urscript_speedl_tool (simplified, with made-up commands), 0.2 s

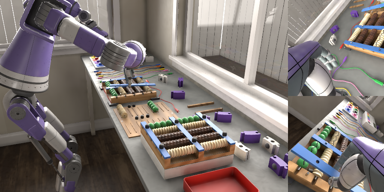R -84 517 1380, 0 100 0, -31 0 95, 6, tips 15 31 124, 15 61 125, 7 45 64, -10 42 56. L -267 415 1753, 0 100 0, -98 0 20, 61, tips 15 -9 124, 21 -85 125, 4 -85 125, -12 -85 122. Base. Camera 611, 0 39 92, 100 1 0

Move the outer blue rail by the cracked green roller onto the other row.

right: speedl(in_tool([0.001, 0.175, -0.003, 0.00, 0.00, 0.00]), a=5)
right: rq_move(255)
right: set_thumb([0.000, 0.000, 0.000])
right: set_index([0.000, 0.000, 0.000])
right: set_middle([0.000, 0.000, 0.000])
right: set_ring([0.000, 0.000, 0.000])
left: speedl(in_tool([0.000, 0.000, 0.000, 0.00, 0.00, 0.00]), a=5)
left: rq_move(93)
left: set_thumb([0.000, 0.000, 0.000])
left: set_index([0.000, 0.000, 0.000])
left: set_middle([0.000, 0.000, 0.000])
left: set_ring([0.000, 0.000, 0.000])
set_base([0.000, 0.000, 0.00])
